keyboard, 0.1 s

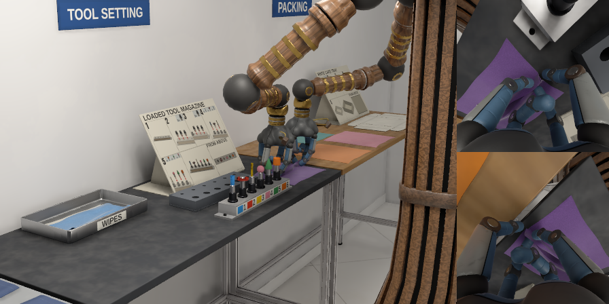R 274 626 2368, -3 100 3, -54 1 -84, 0, tips 0 -39 179, 10 0 179, 0 -26 113, -11 0 180. L 165 623 2197, -3 100 0, -54 -2 -84, 0, tips 0 40 179, 10 0 179, 0 26 113, -17 0 179. Base. Camera 648, 0 24 97, 100 0 0

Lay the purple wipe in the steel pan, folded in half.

L> d1 r1
